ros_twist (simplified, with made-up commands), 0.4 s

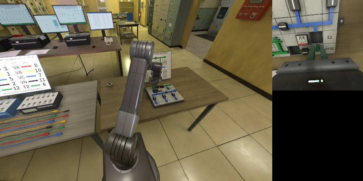R 528 -389 856, 0 0 -100, 2 100 0, 17. Base. Head -16 43. Camera -88 -25 1469, 70 -20 -69, -28 -96 0

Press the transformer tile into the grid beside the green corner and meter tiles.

twist: {linear: {x: -0.008, y: 0.132, z: 0.066}, angular: {x: 0.00, y: 0.00, z: 0.36}}
gripper: {position: 0.037}
cmd_vel: {linear: {x: 0.000, y: 0.000}, angular: {z: 0.000}}
head: {pan: 0.00, tilt: 0.00}
